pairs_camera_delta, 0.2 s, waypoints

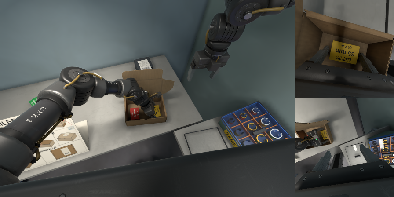R 226 -92 552, 0 54 84, 99 -11 7, 91. L 45 81 824, 42 44 79, 13 83 -54, 94. Base. Head -9 57. Camera 757, 0 -54 -84

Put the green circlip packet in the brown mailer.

L: position x=+0 y=-1 z=+0 | base forward=+0 left=+0 turn_left=+0.0
